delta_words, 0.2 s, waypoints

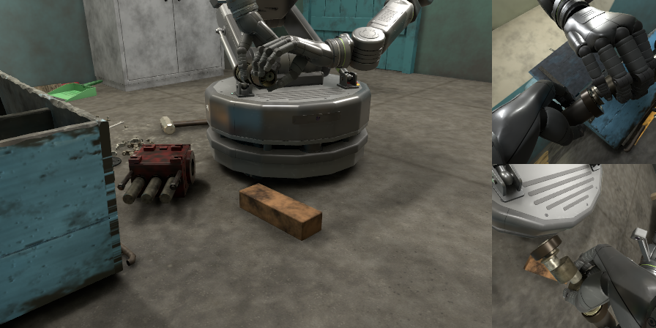R 12 175 957, -20 91 -36, 84 35 42, 24, tips 15 26 124, 20 65 125, 5 64 126, -13 64 121, -28 61 109. L 38 161 854, -72 66 -24, 66 75 6, 31, tips 16 -27 124, 21 -73 125, 4 -73 125, -12 -68 122, -28 -70 109. Camera 514, -1 38 93, 100 2 0

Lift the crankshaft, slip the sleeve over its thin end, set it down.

R up 3 cw 1 close 15t499538483i500478491m500484492r501491497l500500500 L up 1 ccw 1 close 13t501500500i500501500m500501500r500500500l500500500
